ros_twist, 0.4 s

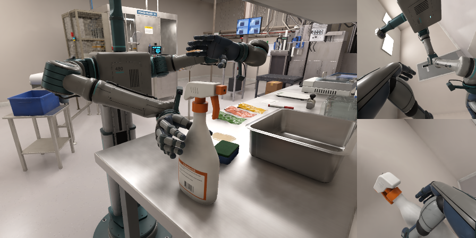R 743 -94 153, 98 19 -6, 19 -97 15, 76, tips 15 -3 121, 20 89 123, 3 87 123, -13 87 120, -29 88 105. L 567 86 303, 36 -92 -17, 86 40 -32, 93, tips 15 10 122, 21 -104 119, 4 -105 123, -12 -105 120, -28 -102 98. Camera 1050 -343 329, -78 54 -33, 57 82 0

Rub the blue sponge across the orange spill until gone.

right_twist: {linear: {x: 0.000, y: 0.000, z: 0.000}, angular: {x: 0.00, y: 0.00, z: 0.00}}
right_gripper: {position: 0.084}
right_thumb: {thumb_x: 0.000, thumb_y: 0.024, thumb_z: 0.004}
right_index: {index_x: 0.003, index_y: -0.002, index_z: 0.000}
right_middle: {middle_x: 0.000, middle_y: 0.015, middle_z: -0.003}
right_ring: {ring_x: 0.000, ring_y: 0.012, ring_z: -0.002}
right_little: {little_x: 0.000, little_y: 0.007, little_z: -0.003}
left_twist: {linear: {x: 0.000, y: 0.000, z: 0.000}, angular: {x: 0.00, y: 0.00, z: 0.00}}
left_gripper: {position: 0.093}
left_thumb: {thumb_x: 0.000, thumb_y: 0.000, thumb_z: 0.000}
left_index: {index_x: 0.000, index_y: 0.000, index_z: 0.000}
left_middle: {middle_x: 0.000, middle_y: 0.000, middle_z: 0.000}
left_ring: {ring_x: 0.000, ring_y: 0.000, ring_z: 0.000}
left_little: {little_x: 0.000, little_y: 0.000, little_z: 0.000}
